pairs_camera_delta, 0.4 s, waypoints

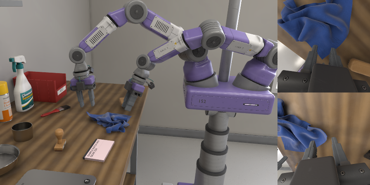R -232 49 1089, 12 93 34, -99 8 11, 39. L -56 66 1128, -40 90 16, -38 -33 87, 31. Camera 1404, 3 -94 -34

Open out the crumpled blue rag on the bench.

R: position x=+4 y=+33 z=+7 rotation rx=-0.2 ry=-3.4 rz=-13.9 | L: position x=-8 y=+30 z=+12 rotation rx=+0.0 ry=-0.9 rz=-0.3
